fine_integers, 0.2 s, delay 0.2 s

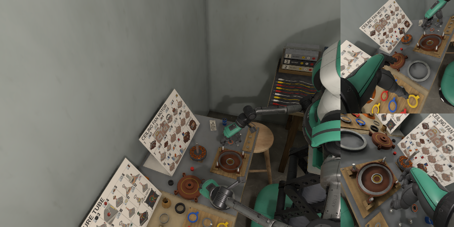R 419 -54 77, -6 8 -100, 86 51 -1, 26, tips 16 18 107, 16 75 108, 6 43 73, -10 41 63, -22 40 58. L 396 318 193, -11 -14 -98, -82 58 1, 96, tips 15 12 123, 21 -106 124, 4 -106 125, -13 -107 122, -28 -104 102. Base. Camera 238 836 1235, 37 -62 -70, -91 -39 -13
41910,-5426,7667,-15068,-26538,-662,2555,1589,1845,10661,1632,7453,10754,611,4346,7348,-1030,4074,6308,-2188,4033,5750,39612,31801,19262,13710,-26389,1092,9600,1512,1200,12309,2107,-10570,12422,399,-10625,12528,-1252,-10687,12156,-2813,-10442,10219,0,0,0

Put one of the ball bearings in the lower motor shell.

43056,-11978,4198,-18002,-24092,-1387,2586,1582,1839,10662,1616,7465,10753,611,4320,7394,-1030,4075,6535,-2163,3925,5925,39617,31810,19254,13710,-26393,1085,9600,1512,1200,12309,2107,-10570,12422,399,-10625,12528,-1252,-10687,12156,-2813,-10442,10219,-2,-2,1
